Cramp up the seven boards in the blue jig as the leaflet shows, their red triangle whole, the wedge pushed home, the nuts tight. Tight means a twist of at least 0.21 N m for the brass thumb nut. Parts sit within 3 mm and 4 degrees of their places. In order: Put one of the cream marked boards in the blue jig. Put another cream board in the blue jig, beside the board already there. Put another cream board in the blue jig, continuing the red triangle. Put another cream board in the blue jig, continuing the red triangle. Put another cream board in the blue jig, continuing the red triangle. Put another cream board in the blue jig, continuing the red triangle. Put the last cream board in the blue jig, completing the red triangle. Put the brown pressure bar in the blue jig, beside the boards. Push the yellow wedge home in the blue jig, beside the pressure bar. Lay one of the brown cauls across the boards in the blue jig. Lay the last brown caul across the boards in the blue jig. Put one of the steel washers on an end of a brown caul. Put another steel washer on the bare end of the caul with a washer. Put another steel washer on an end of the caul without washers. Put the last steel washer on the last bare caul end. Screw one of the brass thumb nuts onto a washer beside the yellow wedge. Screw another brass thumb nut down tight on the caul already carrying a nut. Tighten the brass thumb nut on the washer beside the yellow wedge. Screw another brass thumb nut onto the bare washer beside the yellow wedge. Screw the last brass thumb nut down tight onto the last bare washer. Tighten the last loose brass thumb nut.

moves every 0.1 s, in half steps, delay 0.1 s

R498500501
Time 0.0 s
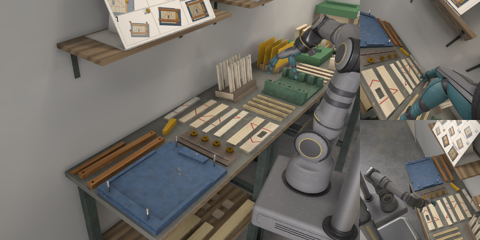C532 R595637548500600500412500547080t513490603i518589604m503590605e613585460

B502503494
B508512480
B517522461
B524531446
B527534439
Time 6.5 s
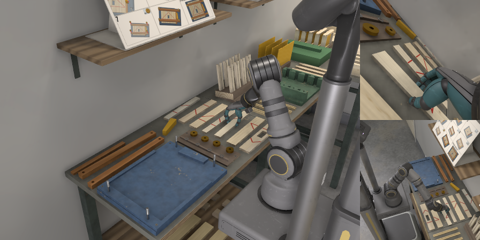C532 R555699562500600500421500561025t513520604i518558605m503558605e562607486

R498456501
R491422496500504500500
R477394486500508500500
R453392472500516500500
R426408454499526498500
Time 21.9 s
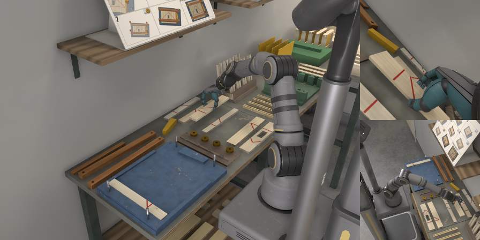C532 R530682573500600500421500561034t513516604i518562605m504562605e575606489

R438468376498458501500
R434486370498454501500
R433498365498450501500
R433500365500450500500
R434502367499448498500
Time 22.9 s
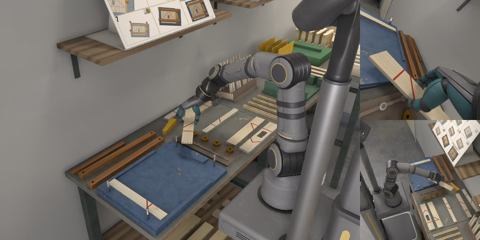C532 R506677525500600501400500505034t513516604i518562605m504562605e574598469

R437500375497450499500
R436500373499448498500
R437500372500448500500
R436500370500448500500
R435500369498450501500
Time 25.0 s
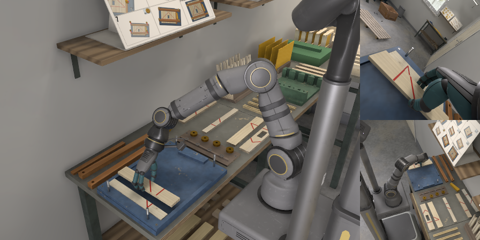C532 R473689457500600500434501424034t512516604i518562605m504563606e556605476

hold
hold
R503504501497500499500
R504510500497502499500
R504514500
R503516501
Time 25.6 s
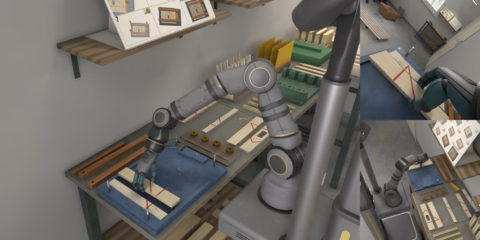C532 R473690457501600499434500425034t512516604i518562605m504563606e556605477

R499514503
R496514505
R498512504501500502500
R499512503502500503500
R501508502
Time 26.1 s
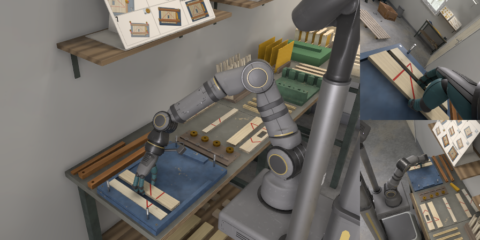C532 R473693458500600499434500425034t512516604i518562605m504563606e555606478

R503506501502500503500
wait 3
Rt501512498i500493499m500495499
R500498500t500504500i500497500m500498500
Rt500499500i500501500m500501500
R501498502498500501500t500499500i500501500m500501500
R501496502492500507500t500499500i500502500m500502500e510504520
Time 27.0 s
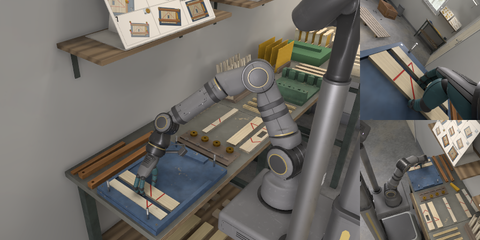C532 R473694457499600501434500425036t512514605i518563606m503563606e555606478

R502492503483500515500t500498500i500502500m500503500
R501490502477500521500t500497500i500503500m500503500
R500490500476500522500i500503500
R492492495481500516500t501499500
R488496488
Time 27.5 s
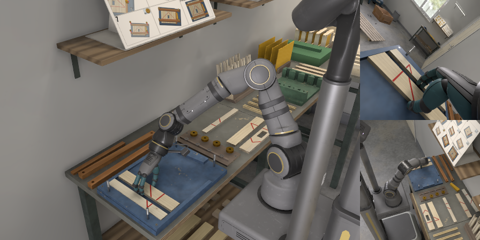C532 R473693457490599491434486426043t512511605i518566606m503567606e558607484

R484498484
R486500485
R489500490
R494500494
hold
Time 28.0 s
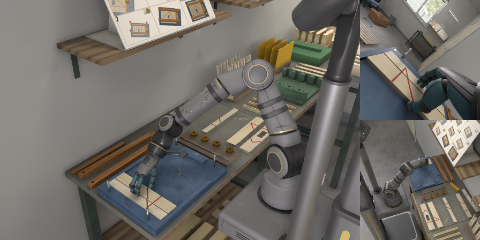C532 R471693454486598486435480426044t513511605i518567606m503567606e557609487

hold
hold
R504494502t500501500i500499500m500499500
R506488506t500505499i500497499m500497499
R505464513500504500500t501510499i500494499m500496499
R504442523500510500500t500501500i500499500m500499500
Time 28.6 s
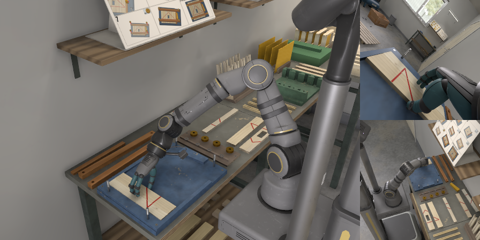C532 R471692454486598486435480426041t513512604i518566605m503566606e557609486

R505432555498518501500m500501500
R507438589498526501500
R507458621498532501500i500501500
R509476639498536501500
R510490645500540500500
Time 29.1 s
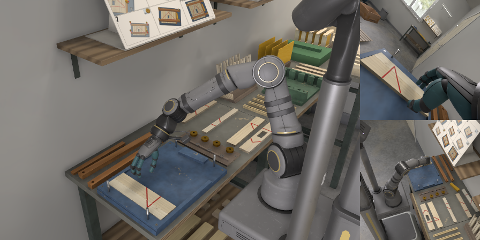C532 R472681469484598488425480437039t513513604i518565605m503565605e566604482

R511498647498542501500
R511500647500544500500
R511500647498544501500
R516500647500544500500
R518498647501544502500
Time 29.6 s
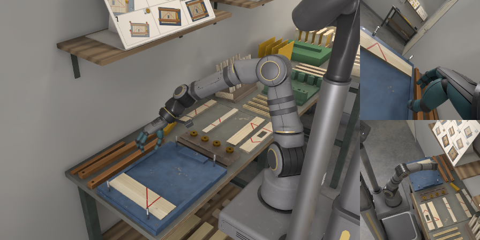C532 R473680498480598492410479461039t513513604i518565605m503566605e569605486

R523500647501546502500
R526500645501546502500
R533500644501548502500
R537500643501548502500
R540498641501548502500
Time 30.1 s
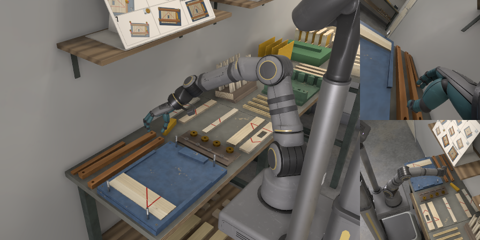C532 R477680524478598498403478488039t513513604i518565605m503566605e570607490

R544500639501546502500
R548500639501546502500
R552500637501546502500
R554498638501544502500
R556498637501544502500
